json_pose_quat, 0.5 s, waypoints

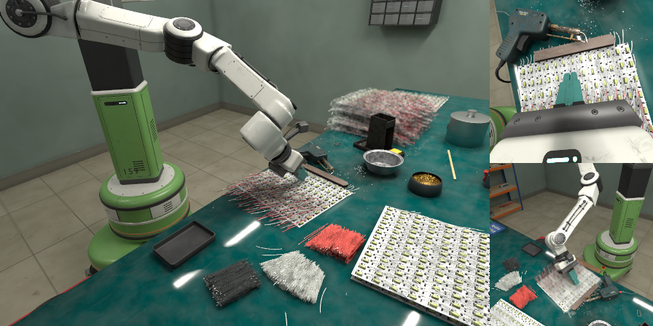R 457 657 30, -37 53 -77, 82 57 0, 0. Camera 1192 503 479, -88 0 -48, 3 100 -6
{"arm": {"position": [0.457, 0.657, 0.030], "rotation": [0.304, -0.434, -0.833, -0.158], "gripper": 0.000}}

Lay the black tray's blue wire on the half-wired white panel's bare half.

{"arm": {"position": [0.454, 0.660, 0.021]}}
